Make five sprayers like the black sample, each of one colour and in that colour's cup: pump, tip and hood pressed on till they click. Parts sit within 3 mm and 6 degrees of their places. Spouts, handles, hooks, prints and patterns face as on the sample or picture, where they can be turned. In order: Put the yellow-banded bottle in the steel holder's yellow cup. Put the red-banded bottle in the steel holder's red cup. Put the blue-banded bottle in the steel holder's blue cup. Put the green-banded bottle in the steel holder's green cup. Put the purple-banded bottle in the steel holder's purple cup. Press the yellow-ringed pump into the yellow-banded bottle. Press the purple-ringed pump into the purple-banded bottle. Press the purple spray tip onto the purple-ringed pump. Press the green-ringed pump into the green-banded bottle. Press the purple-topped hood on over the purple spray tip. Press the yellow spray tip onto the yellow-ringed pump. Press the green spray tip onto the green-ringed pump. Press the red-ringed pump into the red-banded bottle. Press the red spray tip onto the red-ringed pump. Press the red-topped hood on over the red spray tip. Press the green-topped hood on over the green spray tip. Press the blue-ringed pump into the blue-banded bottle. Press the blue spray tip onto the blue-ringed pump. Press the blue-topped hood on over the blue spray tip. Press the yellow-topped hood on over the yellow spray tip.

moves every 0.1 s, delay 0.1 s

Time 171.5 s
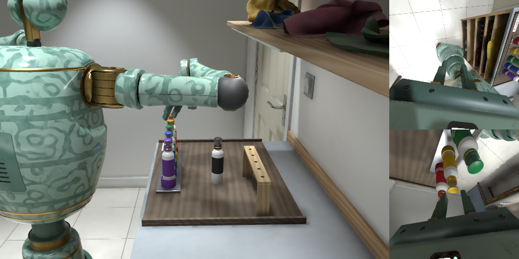C519 R478595564463584538428499431032e524551475 L354581592526596492591473468032e273541573

R500499500
R502496498
R504490495
R507476490
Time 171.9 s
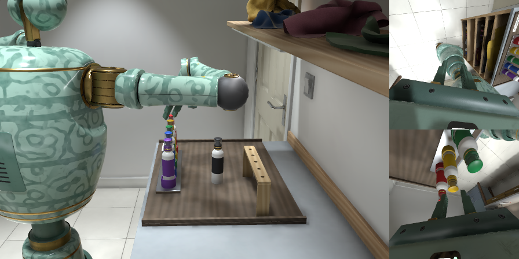C519 R478594563463585538428499431032e524550474 L354581592526596492591473468032e273541573

R510463487
R509457488
R507458492
R504468496
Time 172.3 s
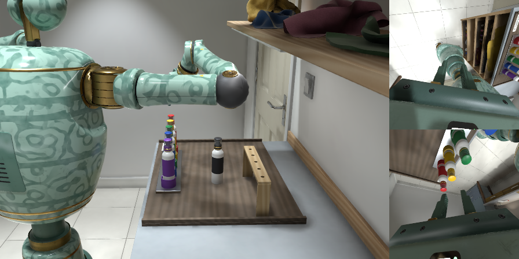C519 R482578558463584539427500431032e524548470 L354581592526596492591473468032e273541573

R502480498
R501491499
hold
hold
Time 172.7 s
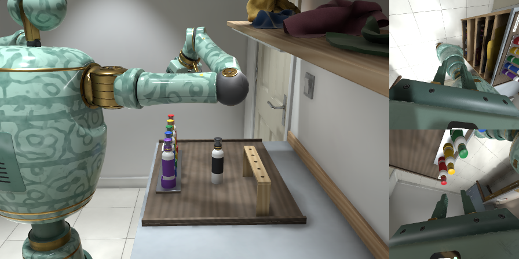C519 R483570558463584539428499431032e524546471 L354581592526596492591473468032e273541573

hold
hold
hold
hold
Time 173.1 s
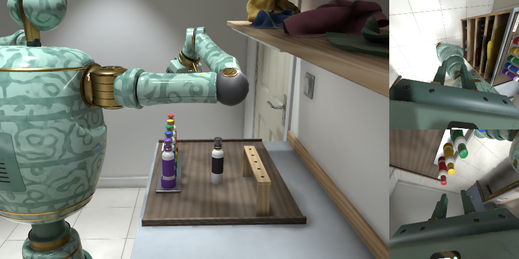C519 R483570558463584539428499431032e524546471 L354581592526596492591473468032e273541573

hold
hold
hold
hold
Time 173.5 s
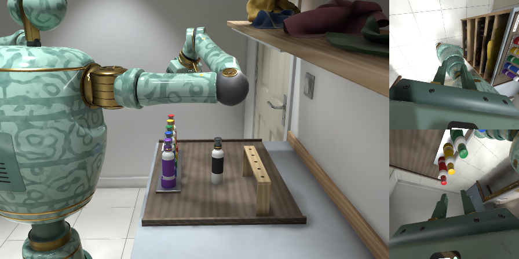C519 R483570558463584539428499431032e524546471 L354581592526596492591473468032e273541573

done
